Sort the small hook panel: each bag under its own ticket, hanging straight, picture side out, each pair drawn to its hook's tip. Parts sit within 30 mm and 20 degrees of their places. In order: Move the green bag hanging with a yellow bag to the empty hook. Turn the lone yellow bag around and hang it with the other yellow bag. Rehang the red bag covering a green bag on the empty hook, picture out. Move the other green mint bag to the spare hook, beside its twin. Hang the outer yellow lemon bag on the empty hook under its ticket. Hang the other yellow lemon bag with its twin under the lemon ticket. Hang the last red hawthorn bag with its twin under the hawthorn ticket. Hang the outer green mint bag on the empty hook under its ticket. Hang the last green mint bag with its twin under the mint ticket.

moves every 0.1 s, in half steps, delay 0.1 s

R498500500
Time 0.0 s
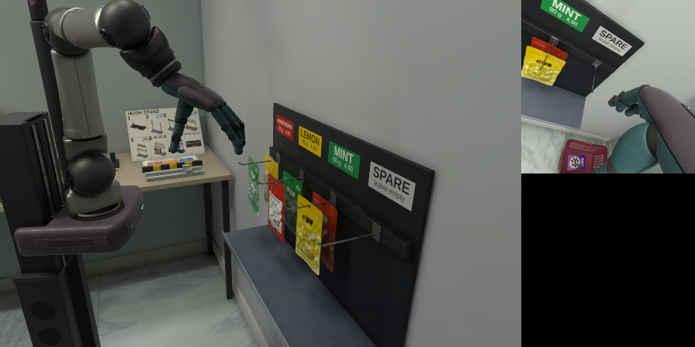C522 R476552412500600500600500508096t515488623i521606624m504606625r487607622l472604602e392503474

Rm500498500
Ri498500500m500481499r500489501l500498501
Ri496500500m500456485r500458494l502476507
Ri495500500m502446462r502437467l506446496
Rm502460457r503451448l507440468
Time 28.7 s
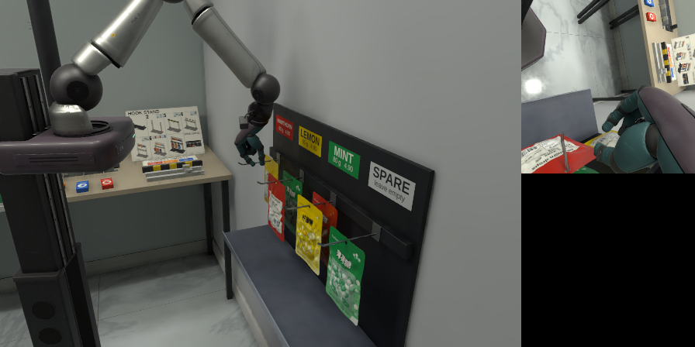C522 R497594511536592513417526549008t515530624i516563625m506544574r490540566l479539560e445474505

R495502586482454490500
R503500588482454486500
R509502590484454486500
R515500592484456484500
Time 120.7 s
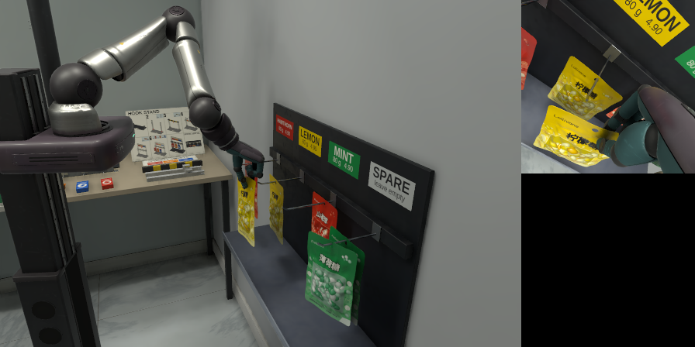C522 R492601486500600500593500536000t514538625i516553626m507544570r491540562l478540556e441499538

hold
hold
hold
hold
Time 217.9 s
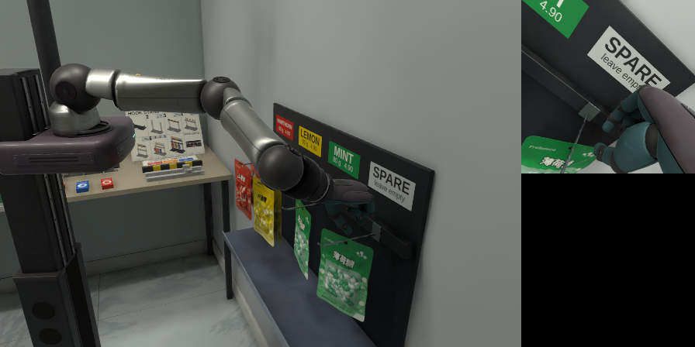C522 R549596417529595512585468542008t515531624i515563625m506544574r490540566l478539560e476542474

R508524504484472524500
R508524504482472526500
R508524504482472524500
R506524504484476522500
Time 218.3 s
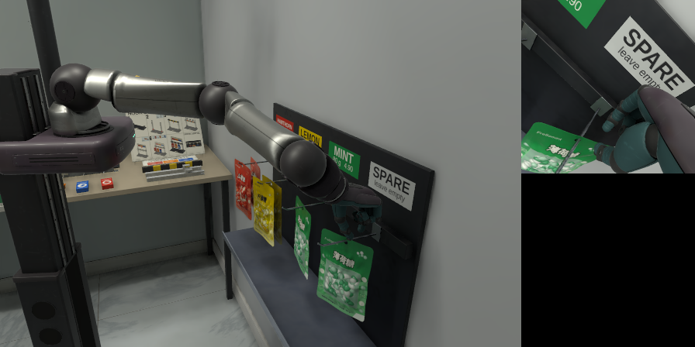C522 R550600417515599507581484557008t515531624i515563625m506544574r490540566l478539560e476544468

R504534504488482520500
R502544504490488518500
R502544502
R500536502496498508500
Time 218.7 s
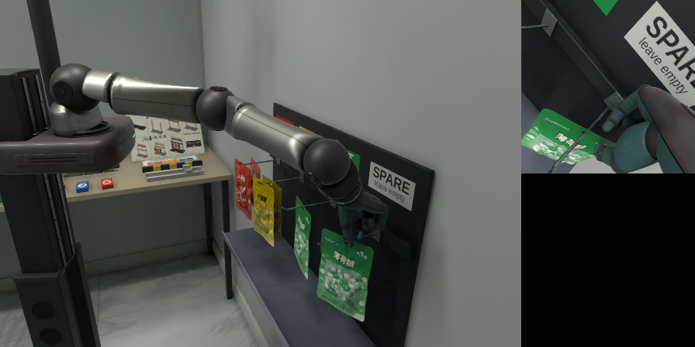C522 R551606418503600501576497565008t515531624i515563625m506544574r490540566l478539560e475546463

R498522500498500504500
hold
hold
Rt500505500i500496500
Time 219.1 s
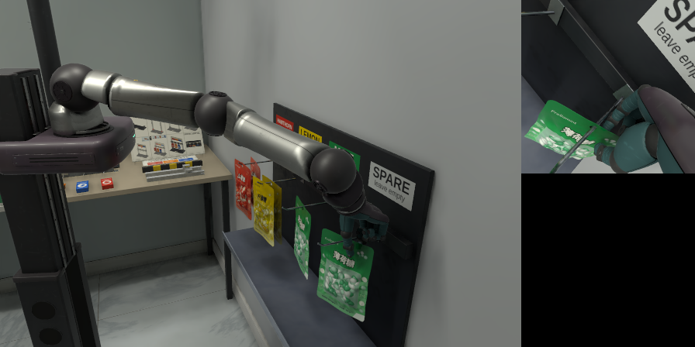C522 R551610418500600500575500566008t515531624i515563625m506544574r490540566l478539560e475548462

R498498502
Rt500505500i500496500
Rt500504500i500496500
Rt500504500i500496500
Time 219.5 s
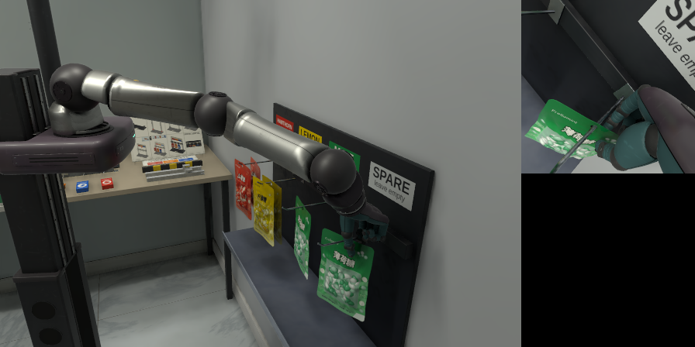C522 R551610418500600500576500566001t515536624i516559625m506544574r490540566l478539560e475548462

Rt500504500i501496500
Rt500504500i501495500
Rt500504500
Rt500505500i500495500
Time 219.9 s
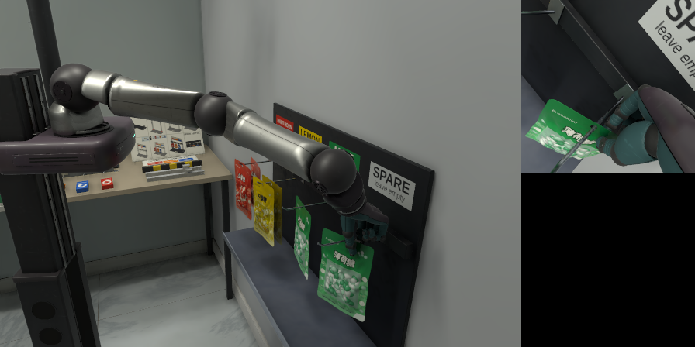C522 R551610418500600500576500566000t515540625i516555626m506544574r490540566l478539560e475548462

Rt500507500i500494499
Rt501506499i500496499
Rt500507498i501493498m500500499r500500498l501500499
Rt500509497i502490497m500500497r500500497l501500498
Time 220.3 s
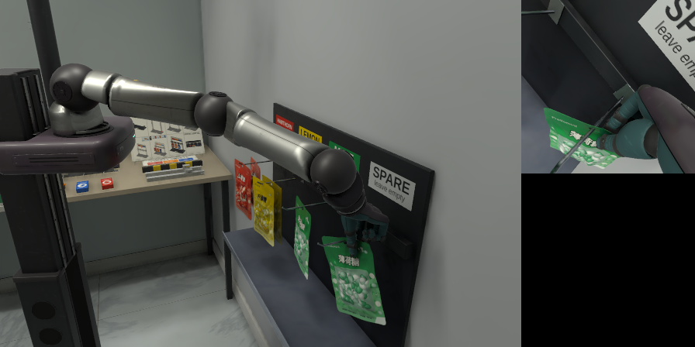C522 R551610418500600500576500566000t516540626i516556627m506544574r490540566l478539560e475548462

hold
Rm500500498r500501498l500500498
Rm500500498
hold
